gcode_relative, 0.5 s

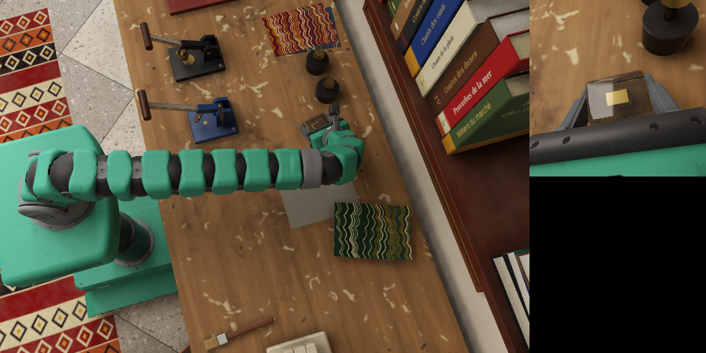R 740 55 26, -13 71 -69, 98 18 -1, 70. Camera 450 -434 1300, 8 28 -96, 96 -27 0

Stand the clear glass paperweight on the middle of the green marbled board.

G91 G1 X0.5 Y-3.7 Z43.8 A0.0 B0.0 C0.0 S60.1
